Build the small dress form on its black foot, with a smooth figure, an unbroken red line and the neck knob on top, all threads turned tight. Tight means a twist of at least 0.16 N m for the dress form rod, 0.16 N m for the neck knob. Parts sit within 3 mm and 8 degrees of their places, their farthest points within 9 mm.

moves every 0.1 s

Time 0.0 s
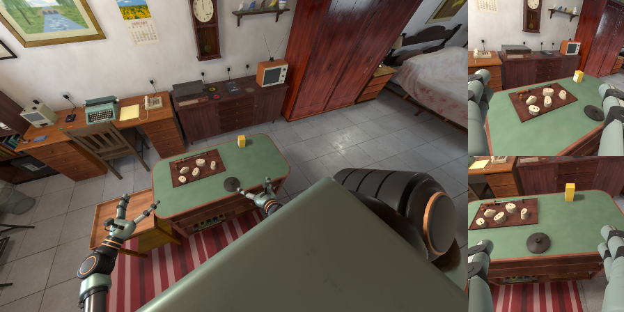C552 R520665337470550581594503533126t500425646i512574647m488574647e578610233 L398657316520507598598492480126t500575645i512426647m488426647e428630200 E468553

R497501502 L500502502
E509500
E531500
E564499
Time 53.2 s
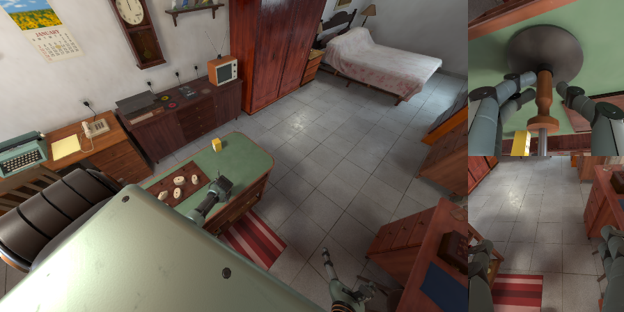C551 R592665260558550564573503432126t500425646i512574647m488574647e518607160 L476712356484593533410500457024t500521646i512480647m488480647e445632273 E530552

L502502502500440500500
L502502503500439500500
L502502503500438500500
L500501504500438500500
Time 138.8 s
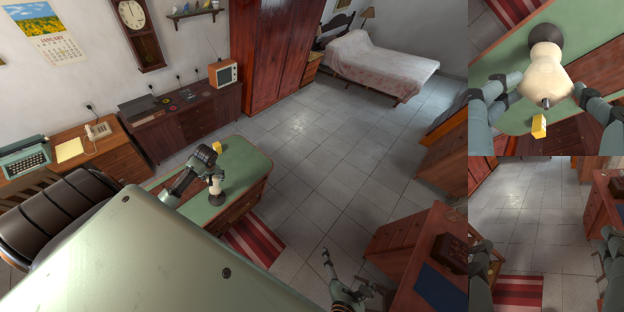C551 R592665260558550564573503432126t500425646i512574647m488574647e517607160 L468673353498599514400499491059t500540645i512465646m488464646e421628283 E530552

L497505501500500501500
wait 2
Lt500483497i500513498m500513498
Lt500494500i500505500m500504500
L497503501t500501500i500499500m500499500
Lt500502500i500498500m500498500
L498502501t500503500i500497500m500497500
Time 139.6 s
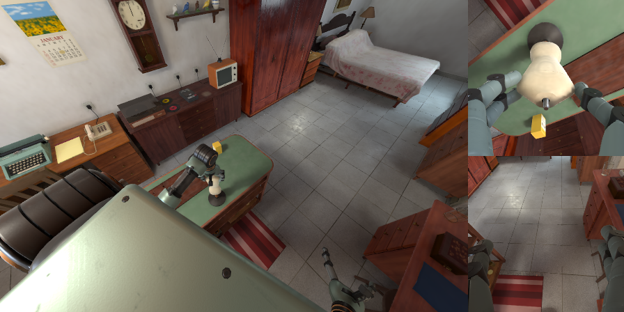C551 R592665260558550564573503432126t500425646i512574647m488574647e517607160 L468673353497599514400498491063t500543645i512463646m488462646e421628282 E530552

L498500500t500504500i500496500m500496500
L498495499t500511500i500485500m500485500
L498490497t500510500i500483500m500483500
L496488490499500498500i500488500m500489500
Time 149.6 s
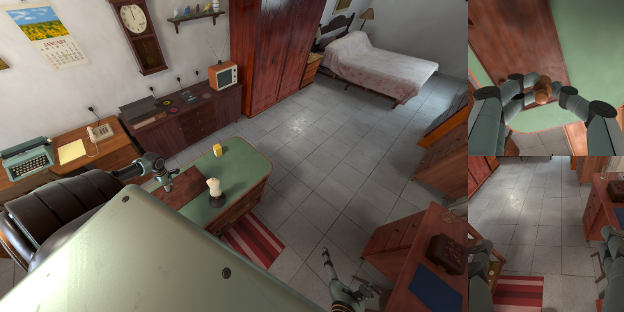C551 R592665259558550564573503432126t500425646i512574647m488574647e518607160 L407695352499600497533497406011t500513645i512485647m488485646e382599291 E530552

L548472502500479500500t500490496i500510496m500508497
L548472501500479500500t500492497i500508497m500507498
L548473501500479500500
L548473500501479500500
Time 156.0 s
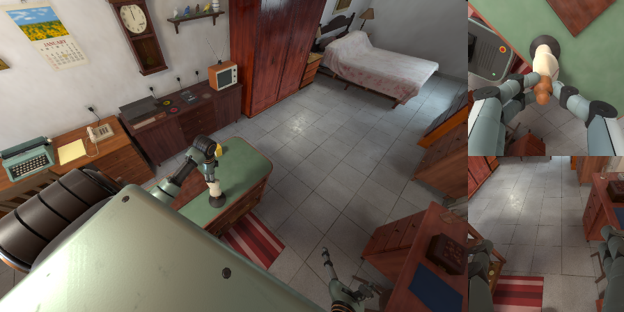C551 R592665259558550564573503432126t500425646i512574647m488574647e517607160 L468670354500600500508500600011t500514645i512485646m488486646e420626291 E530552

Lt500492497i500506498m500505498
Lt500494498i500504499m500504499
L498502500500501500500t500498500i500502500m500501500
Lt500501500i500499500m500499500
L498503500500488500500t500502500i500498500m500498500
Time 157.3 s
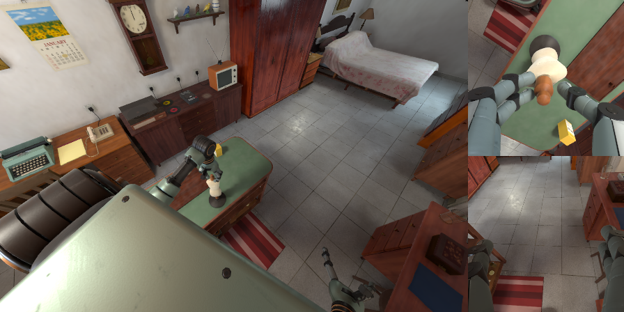C551 R592665260558550564573503432126t500425646i512574647m488574647e517607160 L467670354500600500401500516026t500522645i512479646m488479646e420626291 E530552

L498502499500442500500
L498502499500441500500
L499501499500441500500
L499502499500441500500
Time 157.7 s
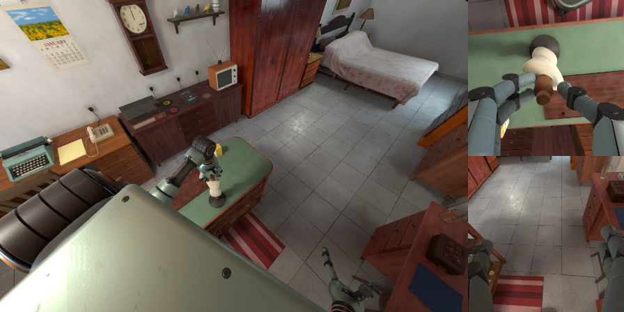C551 R592665259558550564573503432126t500425646i512574647m488574647e517607160 L467670353500600500422499438026t500522645i512479646m488479646e420626291 E530552

L499502499500441500500
L499502500500442500500
L499501500500442500500
L499501500500442500500
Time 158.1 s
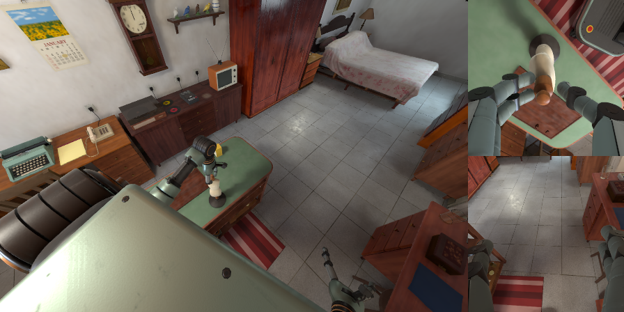C551 R592665259558550564573503432126t500425646i512574647m488574647e517607160 L468670353500600499493499400026t500522645i512479646m488479646e420626290 E530552

L500502501500442500500
L500502501501441500500
L499502501501441500500
L499502501500442500500
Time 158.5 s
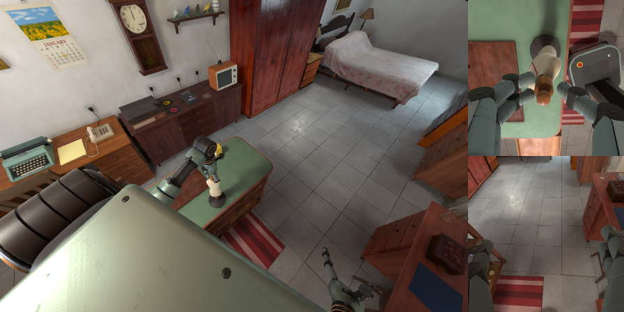C551 R592665259558550564573503432126t500425646i512574647m488574647e517607160 L468670353500600500570500428026t500522645i512479646m488479646e420626290 E530552

L499502501500441499500
L499502501500442500500
L498502502500442500500t500496500i500503500m500503500
L498501502500441500500i500504500m500504500
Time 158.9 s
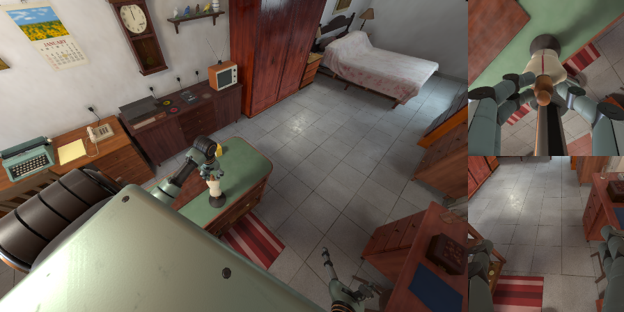C551 R592665259558550564573503432126t500425646i512574647m488574647e517607160 L469671354500600500600500503023t500521645i512480646m488480646e421626291 E530552

L498501502500443500500t500496500i500504500
L498501501500449500500t500496500i500504500m500504500
L497502501500463500500t500496500i500504500m500504500
L498502500500491500500t500496500i500504500m500504500
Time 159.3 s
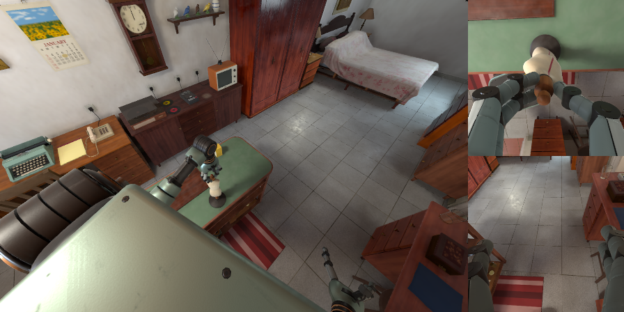C551 R592665259558550564573503432126t500425646i512574647m488574647e517607160 L468670354500600500579500561015t500516645i512485646m488484646e421626291 E530552

L498502500500519500500t500501500i500501500m500505500
L499502500500541500500t500497499i500501499m500502499
L499502499500554500500t500492497i500505498m500504498
L499502499500559500500t500491497i500506498m500504498
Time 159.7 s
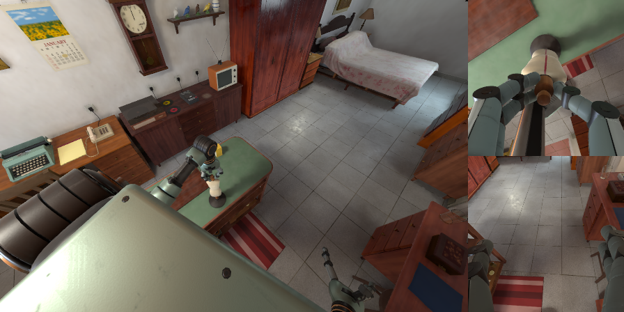C551 R592665259558550564573503432126t500425646i512574647m488574647e517607160 L469670354500600500600500505013t500515645i512485646m488485646e421626291 E530552

L498502499500559499500t500491497i500507498m500506498
L498502499500559499500t500491496i500508497m500507497
L497502499500558500500t500490496m500508497
L497502499500559500500i500508497
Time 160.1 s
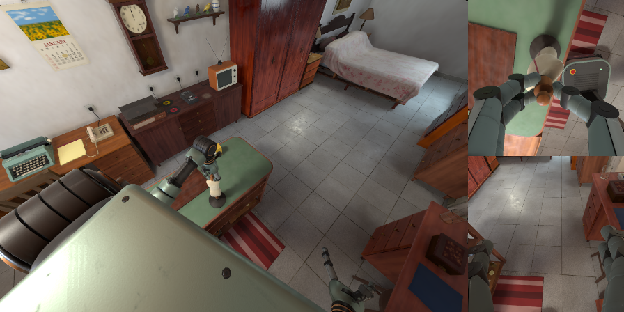C551 R592665260558550564573503432126t500425646i512574647m488574647e517607160 L468671353500600500571500430012t500514645i512486646m488485646e421626290 E530552

L497502499500559500500i500509497m500508497
L497502500500559500500
L497502500500559500500
L496502500500558500500
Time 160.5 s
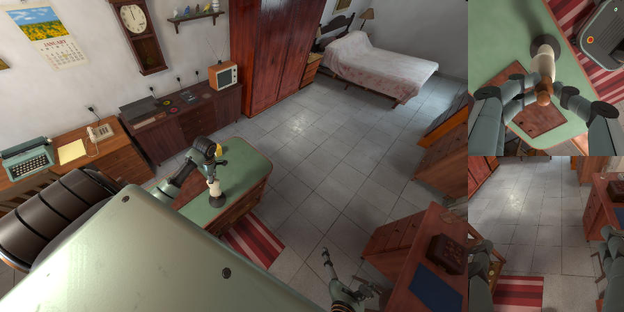C551 R592665259558550564573503432126t500425646i512574647m488574647e517607160 L468671353500600500506500400012t500514645i512486646m488485646e420626290 E530552

L496502500499558500500
L497502501499560500500
L497502501500559500500
L497502501500559500500
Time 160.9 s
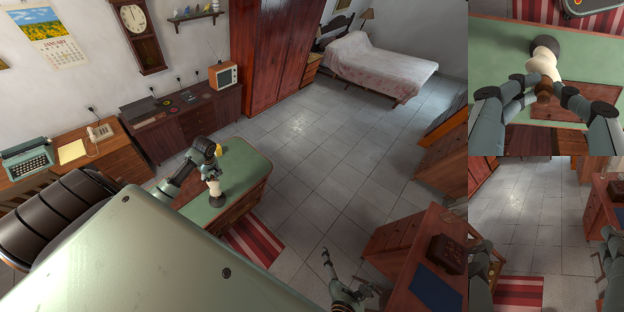C551 R592665259558550564573503432126t500425646i512574647m488574647e517607160 L467671353500600500423500436012t500514645i512486646m488485646e420626290 E530552

L497502501500558500500
L497502502500559500500
L497502502500559500500
L498502502500560500500
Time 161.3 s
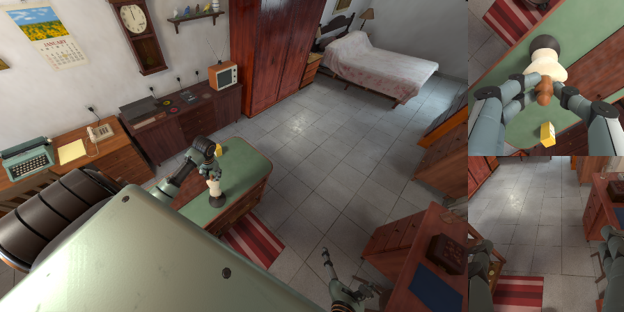C551 R592665260558550564573503432126t500425646i512574647m488574647e517607160 L467671354499600500401499514012t500514645i512486646m488485646e420626291 E530552

L498502502500559500500
L499502501500558500500
L499502501500559500500
L499502501500560500500
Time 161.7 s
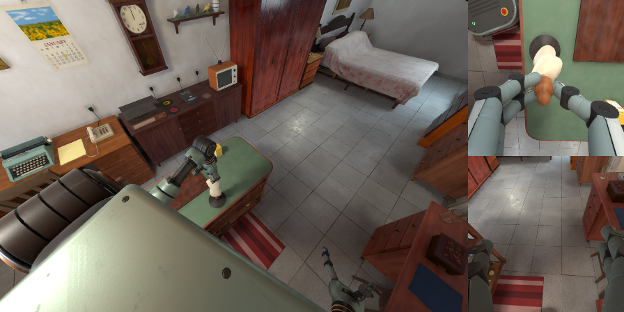C551 R592665260558550564573503432126t500425646i512574647m488574647e517607160 L467671354500600500444499583012t500514645i512486646m488485646e420626291 E530552

L499502501500557500500
L499502501500549500500
L499502501500538500500
L499502500500523500500
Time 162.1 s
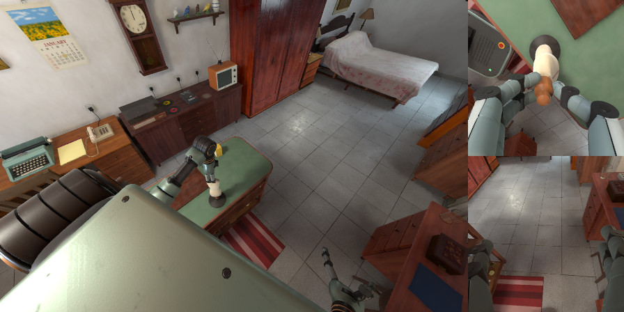C551 R592665260558550564573503432126t500425646i512574647m488574647e517607160 L468671354500600500504500600012t500514645i512486646m488485646e420626291 E530552

hold
L498501500500502500500
hold
Lt500492497i500506498m500506498
L498502501500501500500t500497499i500502499m500502499
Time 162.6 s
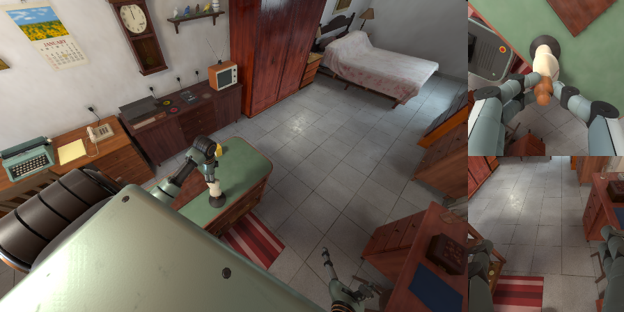C551 R592665259558550564573503432126t500425646i512574647m488574647e517607160 L468671354500600500507500600012t500515645i512486646m488485646e421626291 E530552

Lt500501500i500499500m500499500
L498502500500488500500t500502500i500498500m500498500
L497502500500472500500t500503500i500497500m500497500
L497502500500456500500t500504500i500496500m500496500
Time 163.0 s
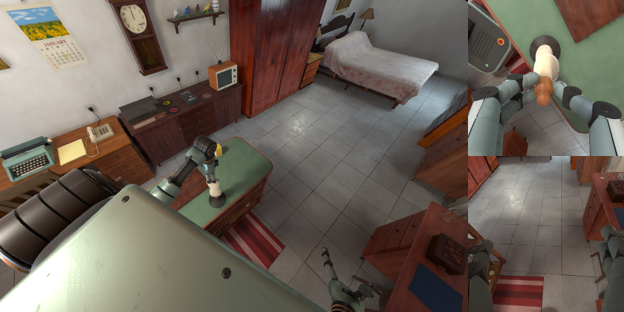C551 R592665260558550564573503432126t500425646i512574647m488574647e517607160 L468671354499600500483500598017t500517645i512483646m488482646e421626291 E530552

L497502500500447500500m500497500
L497501499500443500500t500503500m500499500
L497501499500441500500t500502500i500498500m500499500
L498502499501442500500
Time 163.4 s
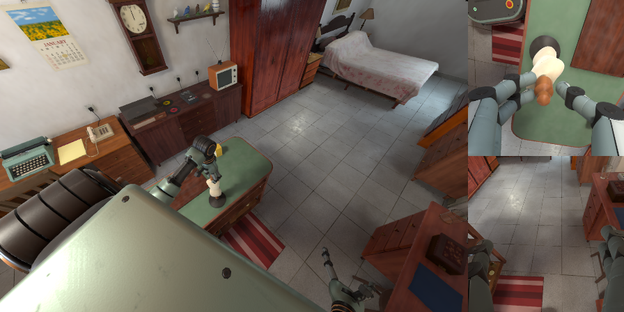C551 R592665259558550564573503432126t500425646i512574647m488574647e517607160 L467671354499600500417499555024t500521645i512480646m488480646e420626291 E530552

L498502499501441500500t500501500
L498502499500441500500
L498502499500442499500
L498502499500442499500
